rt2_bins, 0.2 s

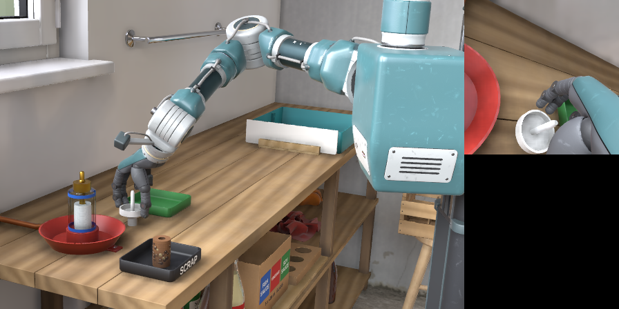R 525 -233 42, 1 -1 -100, 69 -73 1, 65, tips 15 6 124, 24 87 125, 6 87 125, -10 40 66, -21 39 60. Base. Camera 306 1106 502, 1 -97 -25, -100 -2 4

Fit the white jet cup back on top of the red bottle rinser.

0 129 128 126 128 128 134 109 127 127 128 128 128 128 128 126 128 128 128 128 128 128 128 128 128 128
